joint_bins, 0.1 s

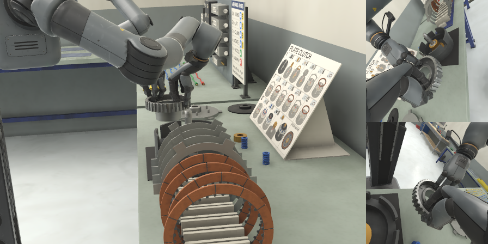R joints 46 42 -48 103 91 -84 -64, 484 -53 130, 3 -7 -100, -53 85 -7, 5, tips 17 37 123, 25 58 125, 6 58 124, -13 42 57. L joints 88 66 -103 125 -126 36 -146, 416 63 131, 11 15 -98, -53 85 7, 4, tips 18 -38 123, 24 -58 125, 6 -59 125, -13 -42 57. Torso joints 735. Base. Camera 66 -1380 493, 29 91 -29, 95 -31 -4

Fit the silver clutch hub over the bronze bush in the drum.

133 133 130 129 137 121 122 0 128 128 128 128 128 128 128 128 128 128 128 128 133 124 136 132 131 141 141 0 128 128 128 128 128 128 128 128 128 128 128 128 128 128 128 128
